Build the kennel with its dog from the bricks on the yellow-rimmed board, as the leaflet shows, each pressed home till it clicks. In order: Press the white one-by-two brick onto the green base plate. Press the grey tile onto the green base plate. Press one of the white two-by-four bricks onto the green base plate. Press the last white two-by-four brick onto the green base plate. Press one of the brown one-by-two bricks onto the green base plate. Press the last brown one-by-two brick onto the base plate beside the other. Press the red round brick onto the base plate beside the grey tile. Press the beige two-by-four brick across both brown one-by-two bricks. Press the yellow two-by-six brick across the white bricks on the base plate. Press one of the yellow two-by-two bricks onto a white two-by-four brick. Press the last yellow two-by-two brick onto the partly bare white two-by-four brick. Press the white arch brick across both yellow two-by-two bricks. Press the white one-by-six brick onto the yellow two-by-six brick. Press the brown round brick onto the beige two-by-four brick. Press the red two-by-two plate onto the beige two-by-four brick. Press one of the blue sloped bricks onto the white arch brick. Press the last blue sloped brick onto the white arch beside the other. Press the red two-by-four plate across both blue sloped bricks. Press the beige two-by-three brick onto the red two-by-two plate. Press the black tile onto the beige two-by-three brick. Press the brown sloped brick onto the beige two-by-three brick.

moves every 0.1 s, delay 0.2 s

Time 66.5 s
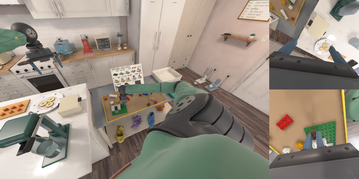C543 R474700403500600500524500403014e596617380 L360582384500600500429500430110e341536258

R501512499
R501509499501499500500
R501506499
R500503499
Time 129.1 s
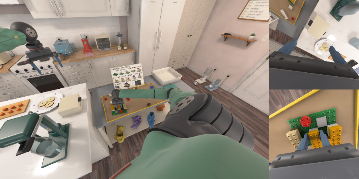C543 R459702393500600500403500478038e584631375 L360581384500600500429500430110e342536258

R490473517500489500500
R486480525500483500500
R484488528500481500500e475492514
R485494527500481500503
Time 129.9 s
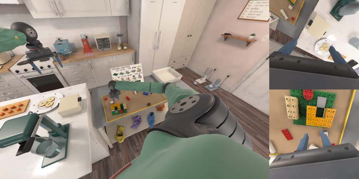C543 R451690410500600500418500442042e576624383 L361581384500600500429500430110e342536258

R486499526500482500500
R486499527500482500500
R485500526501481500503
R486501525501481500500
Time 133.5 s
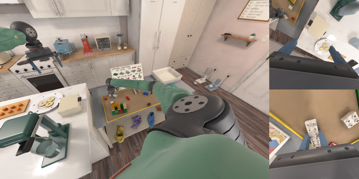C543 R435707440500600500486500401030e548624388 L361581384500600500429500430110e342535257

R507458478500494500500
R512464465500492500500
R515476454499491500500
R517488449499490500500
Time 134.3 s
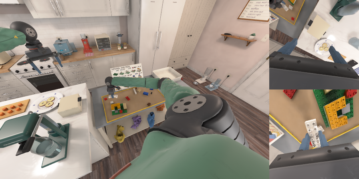C543 R443687416499600501504501400030e567617389 L361581384500600500429500430110e342535258

R514508457500490500500
R510510469500492500500
R506510481499496500500
R503508490499498500500
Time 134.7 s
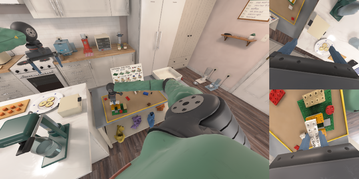C543 R450689396500600501519501402030e575617387 L361581384500600500429500430110e342536258

R501504496
R500501499
hold
hold
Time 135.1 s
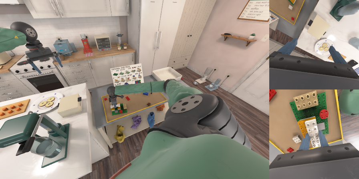C543 R451693391500600500523500403030e577619386 L360581384500600500429500430110e342536258

hold
R501501498
R501503499
R501504499
R500503499
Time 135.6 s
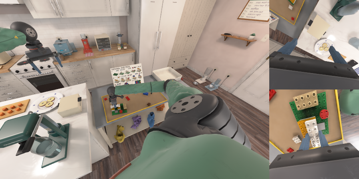C543 R451694391500600500523500403030e577619386 L361581384500600500429500430110e342536258

R499501499
R499499500
R499499498
R499499496
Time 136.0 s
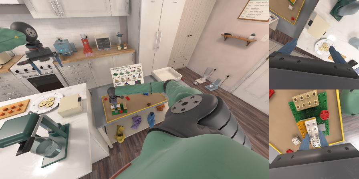C543 R451695391500600499523499403030e576619386 L361581384500600500429500430110e342536258

R501499497
R503500499
R503504499
R501507499
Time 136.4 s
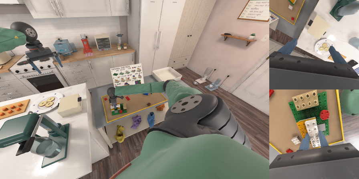C543 R451695391500600500523500403030e576619386 L360581384500600500429500430110e342536258

R501509498
R501508498
R501506499
R501503499
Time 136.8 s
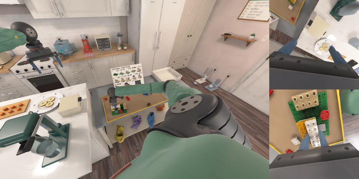C543 R451696392500600500523500403030e576620386 L361581384500600500429500430110e342536259

R501501499
R501500499
R501499499
hold
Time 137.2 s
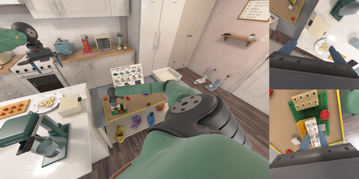C543 R451696392500600499523500403030e576620386 L360581385500600500429500430110e342536259

hold
hold
R501499499501500500510
R501499499501500500507
hold
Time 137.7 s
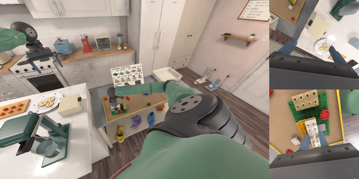C543 R451696391500600499523499403030e577620386 L361581384500600500429500430110e342536258

R500499499
R500496499500500500500
R500484500
R503473504500502500500
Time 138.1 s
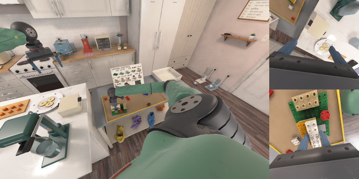C543 R452696391500600500523500403037e577620385 L361581384500600500429500430110e342536258

R513473517500509500500
R523480529500514500497e514484504
R526488532500517500500
R524492532500519500500
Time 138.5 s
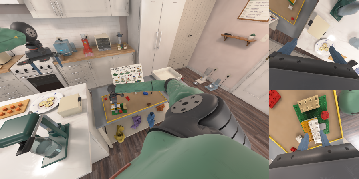C543 R454688395500600500518500402037e580616387 L361581384500600500429500430110e342536258

R523495531500520500500
R523497530501519500496
R523497530501520500500
R523497530500519500497
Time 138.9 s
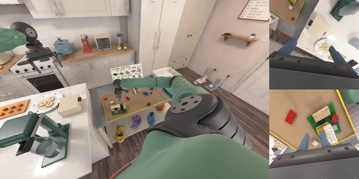C543 R464685409499600499491499400034e588610387 L360581384500600500429500430110e341536258

R524498530500519500500
R524499530500520499500
R523498530500519500500
R523498530501519500500
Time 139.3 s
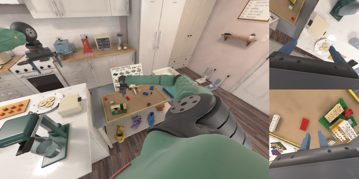C543 R476685424500600500459500409027e595605386 L360581384500600500429500430110e341536258

R524499530501520500500
R524500529500519500500e499498501
R523500530500519500500
R523501531501519500500
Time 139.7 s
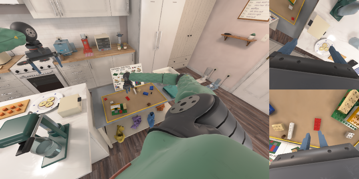C543 R485685437500600500434500425027e599603385 L360581384500600500429500430110e341536257

R523505530500520499500
R523507528500519499500
R521511526501520500500
R517514521501519500500
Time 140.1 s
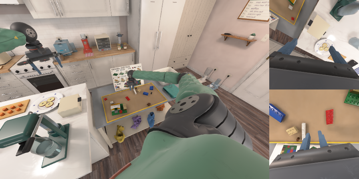C543 R495688451500600499416500446027e600602384 L360581384500600500429500430110e341536257

R511517514501515500500
R506516507501510500500
R503512502
R501505500
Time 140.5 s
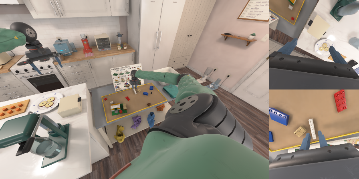C543 R501694459500600500406500467027e599605384 L360581384500600500429500430110e341536257

R500500499500500500500
hold
R500498498
hold
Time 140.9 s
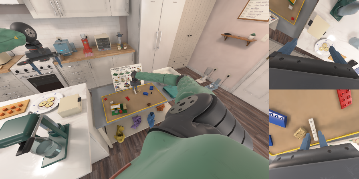C543 R502698460500600500404500471027e598607383 L360581384500600500429500430110e341536257

R500500499
R501510501
R501520501
R501522500
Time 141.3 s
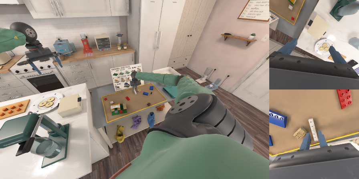C543 R502699460500600500404500471027e598607383 L360581384500600500429500430110e341536257

R501517499
R501509499501499500500
hold
hold
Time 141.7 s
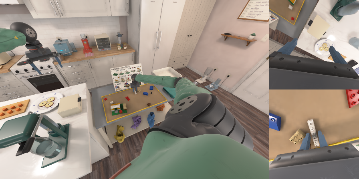C543 R502708460500600500404500471027e595611382 L360582384500600500429500430110e341536257

R500498498500500500473
R500498498
hold
hold
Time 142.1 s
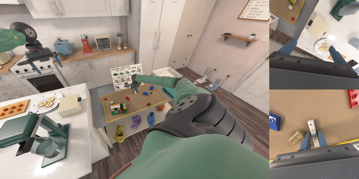C543 R502708460500600500405500470015e595611383 L360581384500600500429500430110e341536257

hold
hold
R500483499e494497505
R499468498500499500500
R495457493500493500500
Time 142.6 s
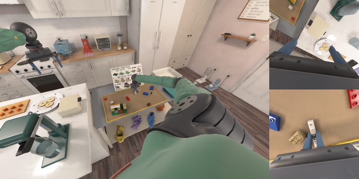C543 R502708460500600500405500470014e595611382 L360581384500600500429500430110e341536257

R488456485500487500500
R483463479500484500500
R479474475500481500500
R477484473500481500500
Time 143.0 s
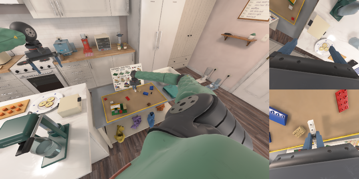C543 R499690456500600501409500458014e600602384 L360581384500600500429500430110e341536257

R475487472500480500500
R475491471499480500500
R475494470499481500500
R475496470500481500500
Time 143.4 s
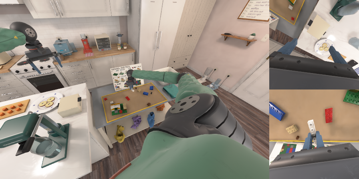C543 R490684447500600501423500437014e599602385 L360581384500600500429500430110e341536258

R474496470500480500500e481509505
R474497470500481500500
R474498469500481500500
R475499470500481500500
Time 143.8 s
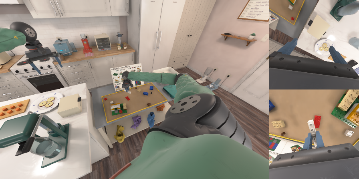C543 R478683433500600500447500415014e593605387 L360581384500600500429500430110e341536257

R475498470500480500500
R474499470500480500500
R474500470500481500500
R474501470500481500500
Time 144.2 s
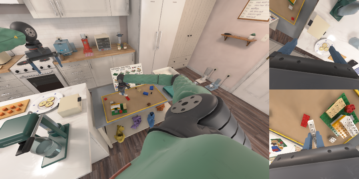C543 R467683421500600500474500404014e587608387 L360581384500600500429500430110e342536258

R475501471500481500500
R476503471500480500500
R479505475500481500500
R483507479500485501500
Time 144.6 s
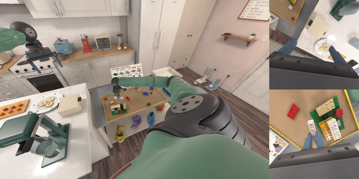C543 R457684410500600500499500400014e581612388 L360581384500600500429500430110e342536258

R488508484500490501500
R493507490500495500500
R497505495500498500500
hold
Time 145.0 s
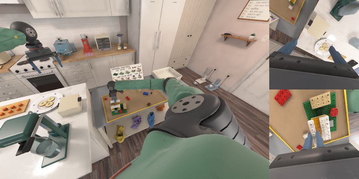C543 R450688401500600500522500402014e575616388 L361581384500600500429500430110e342535258

hold
hold
R500505499
R500511499e491504500
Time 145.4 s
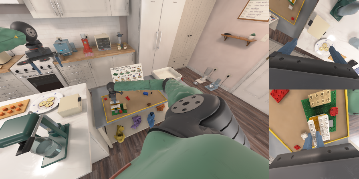C543 R449689401499600500523500403014e575617388 L361581384500600500429500430110e342535258

R501512499e491505499
R501508500
R500505498
R500503498
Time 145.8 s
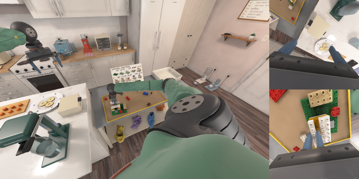C543 R449693401500600500523500403014e574617388 L361581384500600500429500430110e342536258

R499501499
R499499500
R499499498
R500499496
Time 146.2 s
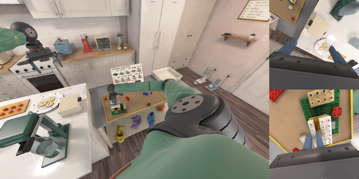C543 R449696401500600500523500403014e574618387 L361581384500600500429500430110e342536258

R502499497
R503500499
R502504500
R501508499
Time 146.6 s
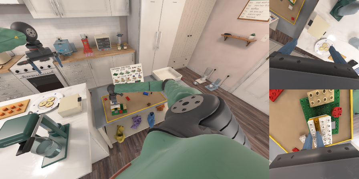C543 R449696401499600500523500403014e574618387 L361581384500600500429500430110e342536258

R501511498
R501511498
R501507499
R501504499
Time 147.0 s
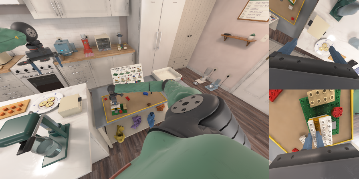C543 R449697401499600500523500403014e573619387 L361581384500600500429500430110e342536259

R501501499
R501499500
hold
hold
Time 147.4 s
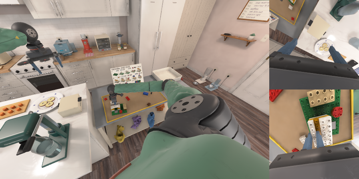C543 R449696401499600500523500403014e574619387 L360581385500600500429500430110e342536259

hold
hold
R501499499500500500510
R500499499500500500507
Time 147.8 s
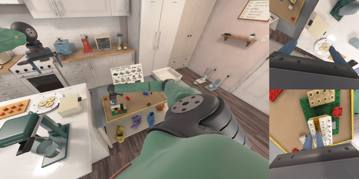C543 R449696401500600500523500403014e574619387 L361581384500600500429500430110e342536258

hold
hold
R501496499
R501484500
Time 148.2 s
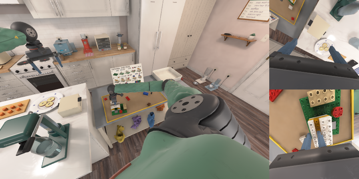C543 R449697401500600500523500403021e574619387 L361581384500600500429500430110e342536258

R503473503
R514473517
R526479532500500500503
R534486541
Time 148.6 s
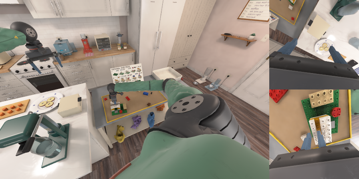C543 R450690402499600500523500403021e577615388 L361581384500600500429500430110e342536258

R534491542
R534495542
R535497543e511487502
R534498542e508488502
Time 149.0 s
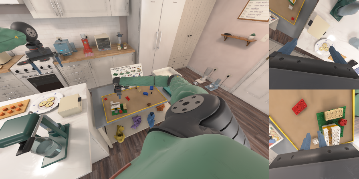C543 R462685417499600500523500403024e585609389 L361581384500600500429500430110e342536258

R534497543501500499503
R534498542
R534498542
R535499543
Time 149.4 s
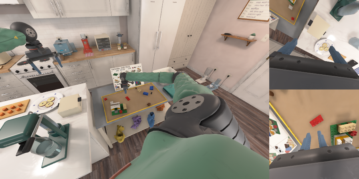C543 R477685436500600500523500403024e592602389 L360581384500600500429500430110e341536257

R534500542
R534503541
R533507540
R530513536
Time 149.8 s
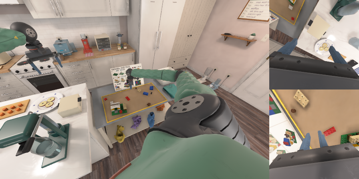C543 R493686457500600500523500403027e596598388 L360581384500600500429500430110e341536257

R525518530
R516519519e482512503
R507517507e483511503
R502510501
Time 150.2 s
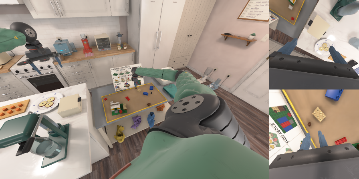C543 R505693472500600500523500403027e594600388 L360581384500600500429500430110e341536257

R501504499
R500500499
hold
hold
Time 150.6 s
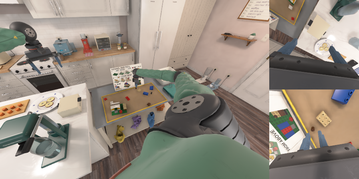C543 R506697473500600500523500403027e593601388 L360581384500600500429500430110e341536257

hold
R501510501
R501520503
R501522502
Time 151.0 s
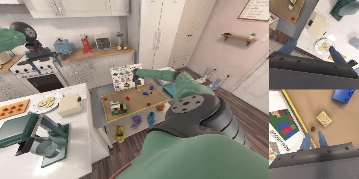C543 R506698474500600500523500403027e593601388 L360581384500600500429500430110e341536257

R501516501
R500508499
R500501498
hold
